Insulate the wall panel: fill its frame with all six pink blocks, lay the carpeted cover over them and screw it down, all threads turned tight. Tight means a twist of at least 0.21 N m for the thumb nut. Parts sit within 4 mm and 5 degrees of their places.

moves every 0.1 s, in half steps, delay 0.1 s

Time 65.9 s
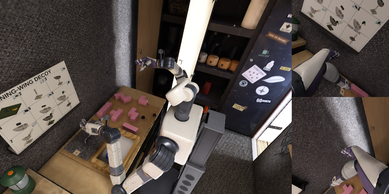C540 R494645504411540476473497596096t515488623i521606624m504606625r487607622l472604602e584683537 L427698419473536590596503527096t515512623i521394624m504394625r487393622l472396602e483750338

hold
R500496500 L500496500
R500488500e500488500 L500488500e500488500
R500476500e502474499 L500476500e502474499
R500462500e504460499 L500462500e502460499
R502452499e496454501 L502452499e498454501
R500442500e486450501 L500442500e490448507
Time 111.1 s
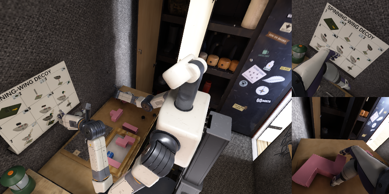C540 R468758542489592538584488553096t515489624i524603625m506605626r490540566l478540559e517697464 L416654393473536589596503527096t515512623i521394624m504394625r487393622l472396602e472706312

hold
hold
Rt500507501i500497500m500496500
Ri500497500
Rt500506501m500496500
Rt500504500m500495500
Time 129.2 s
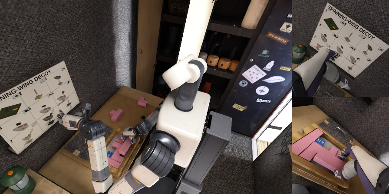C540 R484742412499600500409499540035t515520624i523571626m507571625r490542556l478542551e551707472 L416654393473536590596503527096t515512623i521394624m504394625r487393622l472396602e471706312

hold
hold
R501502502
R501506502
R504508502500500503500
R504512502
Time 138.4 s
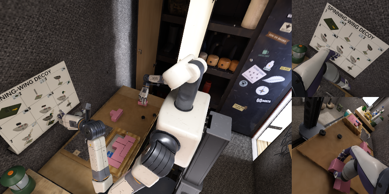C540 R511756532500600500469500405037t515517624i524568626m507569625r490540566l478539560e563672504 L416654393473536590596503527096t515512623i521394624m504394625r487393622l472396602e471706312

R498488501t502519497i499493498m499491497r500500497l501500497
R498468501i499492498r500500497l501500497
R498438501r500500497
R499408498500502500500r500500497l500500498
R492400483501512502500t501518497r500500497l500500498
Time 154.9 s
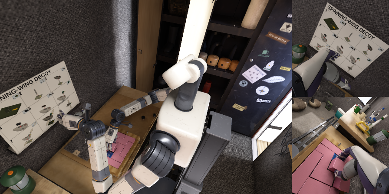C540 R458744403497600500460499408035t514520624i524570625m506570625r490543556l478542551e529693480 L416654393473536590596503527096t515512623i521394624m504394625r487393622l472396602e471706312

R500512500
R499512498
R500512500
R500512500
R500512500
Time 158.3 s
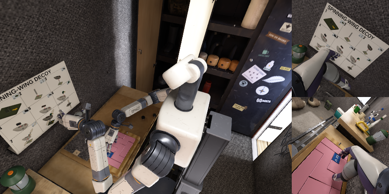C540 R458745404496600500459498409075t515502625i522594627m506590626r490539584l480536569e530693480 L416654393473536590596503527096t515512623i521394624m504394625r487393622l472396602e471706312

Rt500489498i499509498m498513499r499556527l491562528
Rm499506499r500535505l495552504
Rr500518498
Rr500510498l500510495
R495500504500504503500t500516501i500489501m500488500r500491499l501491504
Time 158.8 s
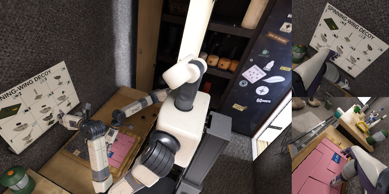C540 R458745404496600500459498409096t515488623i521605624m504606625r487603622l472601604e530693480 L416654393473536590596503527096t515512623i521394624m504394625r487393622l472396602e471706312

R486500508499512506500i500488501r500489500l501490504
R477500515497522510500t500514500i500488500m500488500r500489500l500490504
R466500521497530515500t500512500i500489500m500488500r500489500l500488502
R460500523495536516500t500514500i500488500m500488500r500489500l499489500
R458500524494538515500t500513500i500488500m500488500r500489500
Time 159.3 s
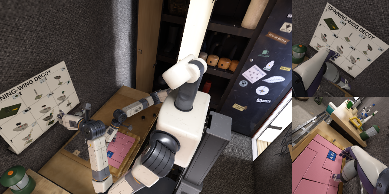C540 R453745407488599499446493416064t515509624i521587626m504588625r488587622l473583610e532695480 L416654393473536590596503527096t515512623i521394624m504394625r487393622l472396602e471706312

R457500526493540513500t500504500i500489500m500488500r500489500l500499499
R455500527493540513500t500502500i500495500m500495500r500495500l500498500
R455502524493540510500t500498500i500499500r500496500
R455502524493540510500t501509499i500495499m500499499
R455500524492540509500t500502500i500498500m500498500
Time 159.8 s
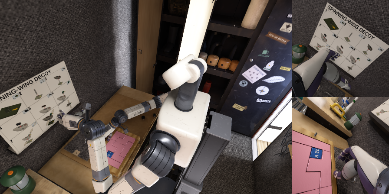C540 R442745413478598499423482439045t515517624i521576626m504577625r488576622l472577609e538701476 L416654393473536589596503527096t515512623i521394624m504394625r487393622l472396602e471706312

R457500526493540508500t500510498i500494499m500496499
R455500524492540506500t499498500i500502500m500499500
R455500524492540506500i500502500
R455500524491540505500t500495501
R454500525491542505500
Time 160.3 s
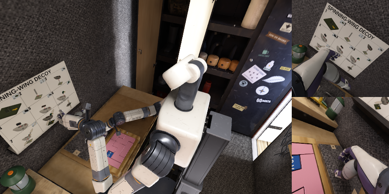C540 R431745419473596500408474469039t515520624i521574625m504574625r488575622l472577609e540708465 L416654393473536589596503528096t515512623i521394624m504394625r487393622l472396602e471706312

R455502524491542505500
R455504524491542505500
R455504524489540506500e482514441
R455506524490540507500e479510440
R459510522492536506500e478504449
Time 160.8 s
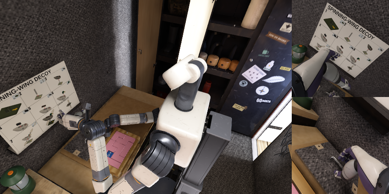C540 R420746425470595502405469504040t515519624i521574625m504575625r488575622l472577609e537713450 L416654393473536589596503528096t515512623i521394624m504394625r487393622l472396602e471706312

R468512514494530505500e477498467
R476512511495520504500e480494487
R485516509497512502500e486496495
R489514506
hold
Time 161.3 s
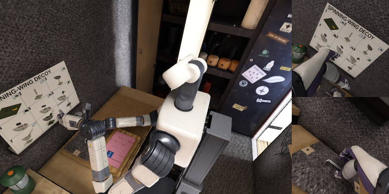C540 R413749428467594503409467524040t515519624i521574625m504575625r488575622l472577609e532713443 L416654393473536589596503528096t515512623i521394624m504394625r487393622l472396602e471706312

hold
R500500500
hold
R498504501t500505500i500496500m500496500r500494500l500495500
R494520502
R488536501501500502500i500496500m500496500r500494500l500495500
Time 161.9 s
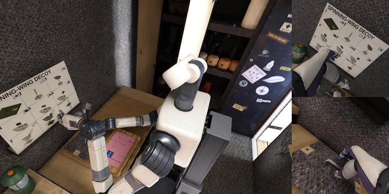C540 R412750429467594503409467524036t515522624i521572625m504572625r488572622l472574609e531713443 L416654393473536590596503527096t515512623i521394624m504394625r487393622l472396602e471706312

R486542501t500504500i500496500m500496500r500494500l500495500
R488534501i500496500m500496500r500494500l500495500
R491522502t500504500i500496500m500496500r500494500l500495500
R496512501t500504500i500496500m500496500r500494499l500494500
Rt500504500i500496500m500496500r500494499l500494500
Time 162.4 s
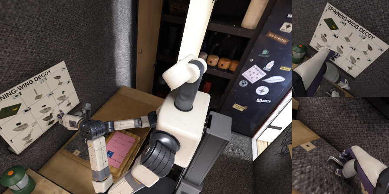C540 R410758429466594504409466524024t515527624i521566625m504566625r488562622l472566609e529713440 L416654393473536589596503528096t515512623i521394624m504394625r487393622l472396602e471706312

Rt500504500i500496500m500496500r500494500l501494500
Rt500504500i500496500m500496500l501494500
Rt500504500i500496500m500496500r500495500l500494500
Rt500504500i500496500m500496500r500495500l500494500
Rt500504500i500496500m500496500r500496500
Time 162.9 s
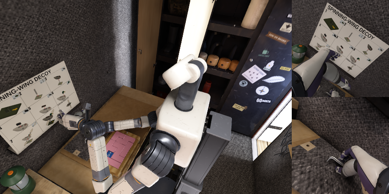C540 R409758429466594504409466524011t515533624i521560625m504560625r488554622l472556609e529713440 L416654393473536590596503527096t515512623i521394624m504394625r487393622l472396602e471706312

Rt500504500i500495500m500496500
Rt500505500i500495500m500496500
Rt499505500i500495500m500496500
Rt499505500i500500499m500496500
Rt500506498i500495498m500499499r500498500l500499500
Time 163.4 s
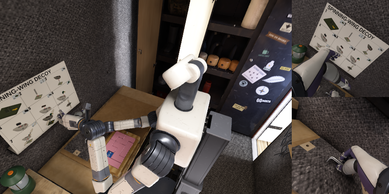C540 R409758429466594504409466524000t515539625i521554626m504554625r488551622l472553609e529713440 L416654393473536590596503527096t515512623i521394624m504394625r487393622l472396602e471706312

Rt503521491i499488495m500496498
Rt505533481i498480491m500493496l501498499
Rt505535478i498478489m501492495l501497499
R499496498498498501500t505533480i497477489m501494496r500499500
hold
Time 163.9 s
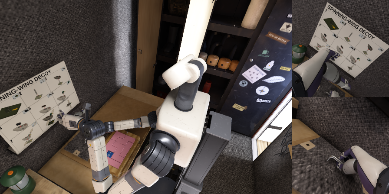C540 R410759429467594504409467524000t516546622i522553625m505548622r488549622l472553609e529713440 L416654393473536589596503527096t515512623i521394624m504394625r487393622l472396602e471706312

Rt504531482i497476488m500496498l502496499
hold
hold
hold
R500492500
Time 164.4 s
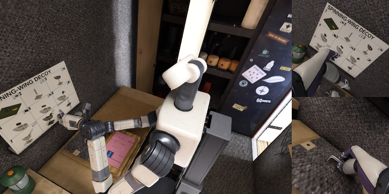C540 R409759429466594503409466523000t516545622i522553625m505548622r488548622l472552610e529713440 L416654393473536589596503527096t515512623i521394624m504394625r487393622l472396602e471706312

hold
Rl502496498
hold
hold
R503484500l502498499
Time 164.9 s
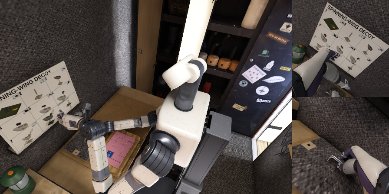C540 R409758429466594503409466523000t516545622i522553625m505548622r488548622l473550609e529712441 L416654393473536589596503527096t515512623i521394624m504394625r487393622l472396602e471706312

R503466500
R502434499t504531482
R503408498
R512396493e500494526
R529406488e506492544
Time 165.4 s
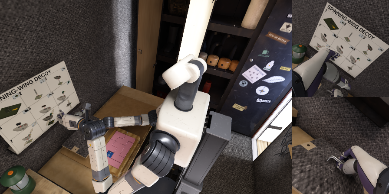C540 R410745429466594503409466523000t516545622i522553625m505548622r488548622l473551609e529712443 L416654393473536590596503527096t515512623i521394624m504394625r487393622l472396602e471706312

R555434476502498499500e525502539
R578462467e544508537
R592490459e559512531
R595494457500498500500e564514521
R595500457t503530482e569520505
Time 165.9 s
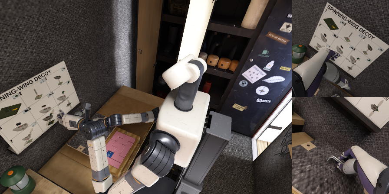C540 R425734422466594503409466522000t516545622i522553625m505548622r488548622l473551609e536713451 L416654393473536590596503527096t515512623i521394624m504394625r487393622l472396602e471706312

R595500457e579526485
R597500458500498500500e580524479
R595498457l502497499
R597500458499498498500t504530483
R591500461499498498500
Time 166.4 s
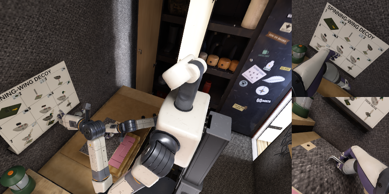C540 R449734412466594502408466521000t516545622i522553625m505548622r488548622l473551609e555718449 L416654393473536590596503527096t515512623i521394624m504394625r487393622l472396602e471706312

R577504466i497476487
R558506473t503530483
R538508484
R524506489l503497499
hold
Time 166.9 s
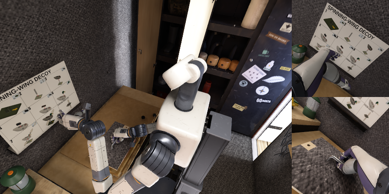C540 R464735405466594502408466521000t516545622i521553625m505548622r488548622l473551609e569719446 L416654393473536590596503527096t515512623i521394624m504394625r487393622l472396602e471706312

Ri498476488
R500498500l502497498
Rt504530483
Rl501498499
Rl501499500
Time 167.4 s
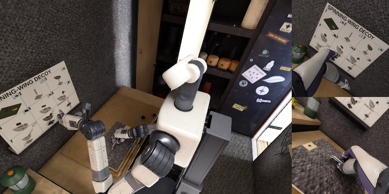C540 R464736405466594502408467521000t516545622i520554625m505548622r488548622l474550608e570719445 L416654393473536589596503527096t515512623i521394624m504394625r487393622l472396602e471706312

hold
R500500500
Rl501497499e498498507
hold
hold
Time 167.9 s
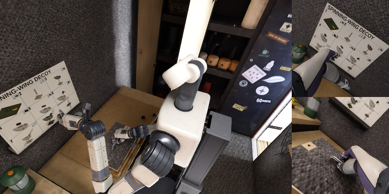C540 R464736405466594502408467521000t516545622i520553625m505548622r488548622l473551609e570719446 L416654393473536590596503527096t515512623i521394624m504394625r487393622l472396602e471706312

Rl502497499
hold
R502500499
R503506500t504529484
R503510500
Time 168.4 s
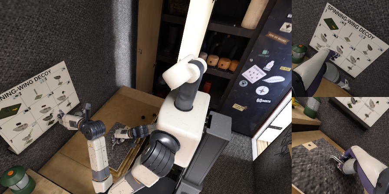C540 R464737405466594502408467521000t516545622i520553625m505548622r488548622l473550609e570719446 L416654393473536590596503527096t515512623i521394624m504394625r487393622l472396602e471706312

R503510500497500500500l501498499
R500510500
R500510500
R501510502498498501500
R503510500497498500500
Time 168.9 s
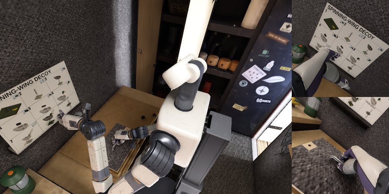C540 R465740405466594500408467521000t516545622i520553625m505547622r488548622l473550609e571719446 L416654393473536589596503527096t515512623i521394624m504394625r487393622l472396602e471706312

R503510500i499475487
R502510499
R500510500
R500510500
R500510500
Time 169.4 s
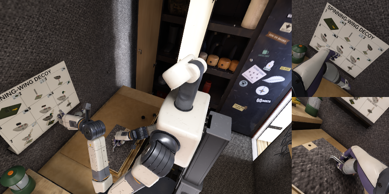C540 R465743405466594499408467521000t516545622i520553625m505547622r488548622l473550609e572719447 L416654393473536589596503527096t515512623i521394624m504394625r487393622l472396602e471706312

R500510500t503529484
R502510499
R502508499
R502510499l501498499
R500510500
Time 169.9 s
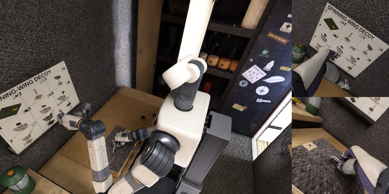C540 R465746405466594499408467521000t515545622i520553625m505547622r488548622l473550609e573719447 L416654393473536589596503527096t515512623i521394624m504394625r487393622l472396602e471706312

R500510500
R500506500
hold
Rt503528485
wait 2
R500502500t501516493i499486494m500498499l500499500
Rt500501500i500499500m500499500l500499500
R501498502t500498500i500502500m500502500r500502500l499502500
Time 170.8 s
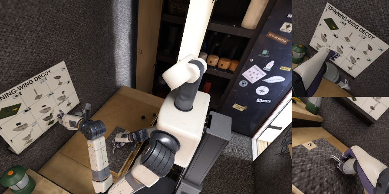C540 R464748405466594499408467521000t515545623i519553625m505548622r488548622l472549609e573719446 L416654393473536590596503527096t515512623i521394624m504394625r487393622l472396602e471706312

R503496500t500496500i501504500m500504500r500505500l500504500
R502494499t499491500i500509499m500509500r500516501l500511500
R500494500t499486501i500512499m500514502r500517500l500517500
R500492500t499487501i501509500m500514503l500512500
R500490500l500509500
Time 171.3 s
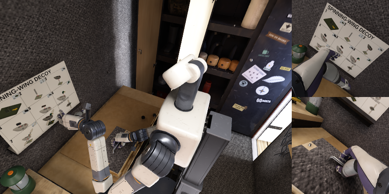C540 R465747405466594499408467521014t515533623i520565625m505560623r488565622l472564609e573719446 L416654393473536590596503527096t515512623i521394624m504394625r487393622l472396602e471706312

R500482500t500496501m499505502r500502500l501504500e495500506
R500470500e490500507
R500450500e486500505
R500436500e486500501
R500442500e484500499
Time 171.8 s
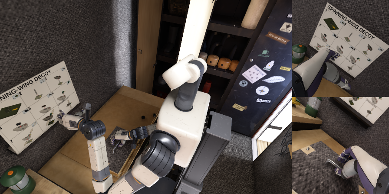C540 R465740405466594499408467521025t515527625i521567625m504567626r488568622l473569609e572719447 L416654393473536590596503527096t515512623i521394624m504394625r487393622l472396602e471706312

R500462500e487502500
R500482500
hold
hold
hold
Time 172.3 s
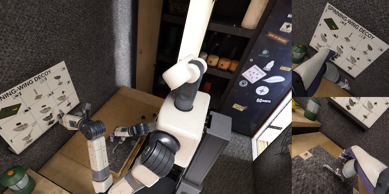C540 R465733405467594499408467521025t515527625i521567625m504567626r488568622l473569609e569719447 L416654393473536590596503527096t515512623i521394624m504394625r487393622l472396602e471706312

Rt500498500i500502501m500501500
Rt500491502i500511503m500507501r500495497l500499500
Rt500477502i501525502m501519502r501481485l503487495
Rt500468499i502528499m502530501r502472464l506472479
Rt501472496i502525496m502531498r502480455l506472461
Rr501493464l502486460
Rt500492498m501509498r501500485l500498474
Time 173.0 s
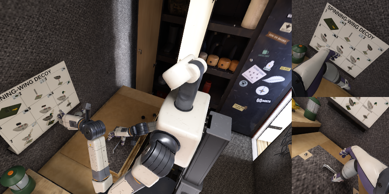C540 R465733405467594499408467521088t515495625i523599626m505597627r490539585l479541586e569719447 L416654393473536590596503527096t515512623i521394624m504394625r487393622l472396602e471706312

Rl500501492
Rr500500498l501500498
Rr500501496l500500498
Rl500500498
R506500511500496500500t500512501i500485501m500488500
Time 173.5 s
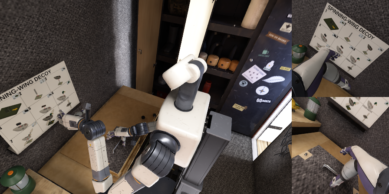C540 R465733405467594499408467521096t515487623i523605624m506606625r490540568l479539561e569719447 L416654393473536590596503527096t515512623i521394624m504394625r487393622l472396602e471706312

R516500531502488499500
R528500556506478495500t500514501i500487500m500488500
R541500580511468494500i500489500m500488500
R549498593514464495500i500488500m500488500e542418647
R553498598515462496500t500503498i500494500m500488500e547396650
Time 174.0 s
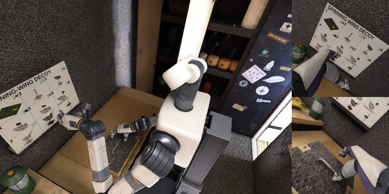C540 R470733414469595498405469507070t515504626i523587625m506590625r490540566l479539560e573713461 L416654393473536590596503527096t515512623i521394624m504394625r487393622l472396602e471706312

R552500597516462498500t500509499i500495500m500495500e548382637
R553500595519462498500t500511500m500495500e547374620
R553500595522464499500t500502500m500498500e545364604
R552500597522464499500t501505500i500495499m500494499r500500498l500501498
R552502597520464497500t500501500i500499500m500499500r499500500l500501500
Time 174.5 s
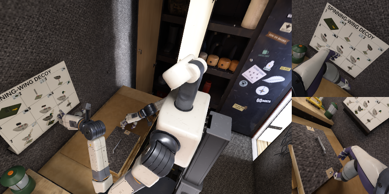C540 R482733437471596503408473473050t515513624i523578625m506578625r490540566l479539560e585685493 L416654393473536590596503527096t515512623i521394624m504394625r487393622l472396602e471706312

R553502598520462493500t500507500i500498500m500498500r500500499l501500500
R549500591518466491500t500502500i500502500m500502500r500500501l500500501
R541500580515470491500m500501500
R537500568511474491500
R532500561508478491500
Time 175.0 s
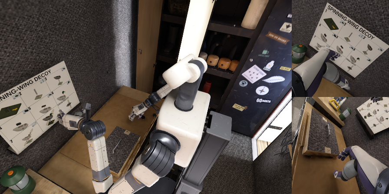C540 R494733460473596510419483444045t515517624i523576625m506577625r490540566l479539559e590654506 L416654393473536590596503527096t515512623i521394624m504394625r487393622l472396602e472706312

R528500556505482491500
R526502550504482489500
R524502547504482489500
R527508552503478488500
R534522567502474483500
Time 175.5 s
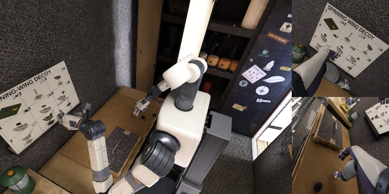C540 R501733473479597511428493431046t515516624i523577625m506577625r490540566l478539559e593643507 L416654393473536590596503527096t515512623i521394624m504394625r487393622l472396602e472706312

R535542572497468480500
R528568559490468477500
R517584542487470477500
R509580521489476479500
R502562509492482486500
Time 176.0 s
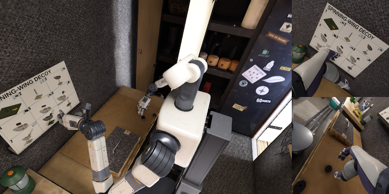C540 R509745487493600504446500416046t515516624i523577625m506577625r490540566l478539559e588649507 L416654393473536589596503528096t515512623i521394624m504394625r487393622l472396602e472706312

R500544503495490491500
R501528502
R501514502e491504502
hold
hold
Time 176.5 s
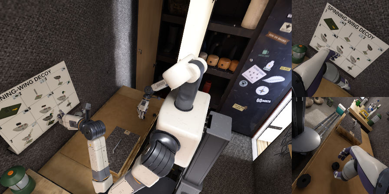C540 R510755488500600499453499412046t515516624i523577625m506577625r490540566l478539559e582658507 L416654393473536589596503527096t515512623i521394624m504394625r487393622l472396602e472706312

hold
R502514499501498502500t500503500i500497500m500497500
R502528499t500505500i500496500m500496500
R502532499i500496500m500496500
R498524501t500504500i500496500m500496500
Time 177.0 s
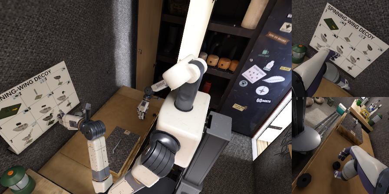C540 R510758488500600500454500411041t515519624i523575625m506575625r490540566l478539559e581659507 L416654393473536590596503527096t515512623i521394624m504394625r487393622l472396602e471706312

R500514500t500504500i500496500m500496500
R500508500t500504500i500496500m500496500
Rt500504500i500496500m500496500
Rt500504500i500496500m500496500
Rt500504500i500496500m500496500
